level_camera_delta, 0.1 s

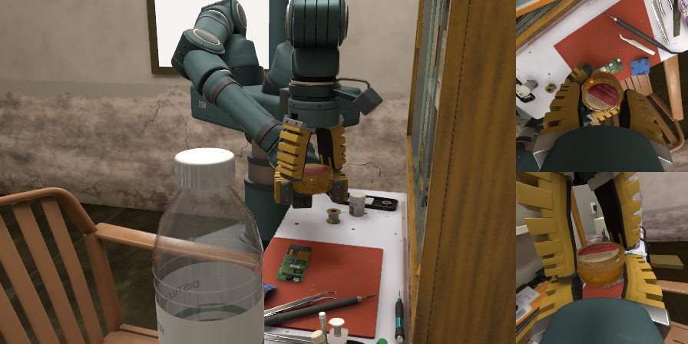R 76 237 636, 8 -1 -100, -100 0 -8, 53. L 75 202 639, 0 100 0, -80 0 -60, 53. Camera 365, 0 31 95, 100 1 0

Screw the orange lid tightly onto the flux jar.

R500499500500500500489 L500501500499556500490
